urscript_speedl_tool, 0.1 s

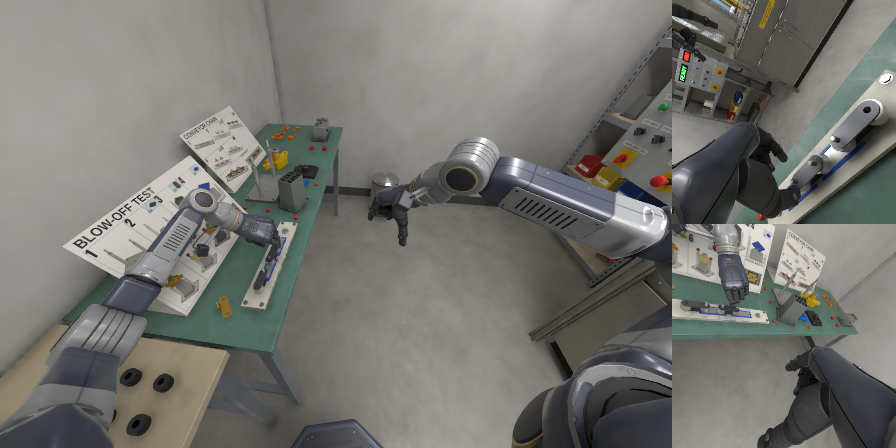R 120 371 392, 0 100 0, -59 0 81, 63, tips 15 -6 125, 15 100 126, 6 44 74, -10 41 66, -22 39 60. L -211 532 480, 8 93 37, -99 2 16, 20, tips 15 -22 124, 15 -72 125, 7 -43 74, -10 -40 65, -22 -40 58. Base. Camera 608, 0 68 74, 100 0 0

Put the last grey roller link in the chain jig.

speedl(in_tool([0.000, 0.000, 0.000, 0.00, 0.00, 0.00]), a=5) # right
rq_move(88) # right
set_thumb([0.000, 0.000, 0.000]) # right
set_index([0.000, 0.000, 0.000]) # right
set_middle([0.000, 0.000, 0.000]) # right
set_ring([0.000, 0.000, 0.000]) # right
set_little([0.000, 0.000, 0.000]) # right
speedl(in_tool([-0.001, 0.011, -0.069, -0.04, 0.00, -0.08]), a=5) # left
rq_move(221) # left
set_thumb([0.000, 0.000, 0.000]) # left
set_index([0.000, 0.011, -0.004]) # left
set_middle([0.000, 0.000, 0.000]) # left
set_ring([0.000, 0.000, 0.000]) # left
set_little([0.000, 0.000, 0.000]) # left
set_base([0.000, 0.000, 0.00])
